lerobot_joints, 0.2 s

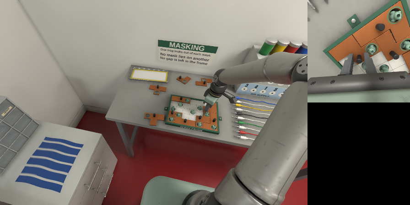R joints 29 43 35 106 -35 42 -35, 544 -24 36, 0 0 -100, -87 49 0, 25. Torso joints 499. Camera 6 166 703, 60 13 -79, 22 -98 0
{"j1.pos": 29.0, "j2.pos": 42.9, "j3.pos": 34.6, "j4.pos": 106.2, "j5.pos": -35.3, "j6.pos": 42.0, "j7.pos": -35.2, "grip.pos": 23, "t1.pos": 498.7}

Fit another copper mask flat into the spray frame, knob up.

{"j1.pos": 30.1, "j2.pos": 40.4, "j3.pos": 36.4, "j4.pos": 105.8, "j5.pos": -33.1, "j6.pos": 44.9, "j7.pos": -36.7, "grip.pos": 23, "t1.pos": 498.7}
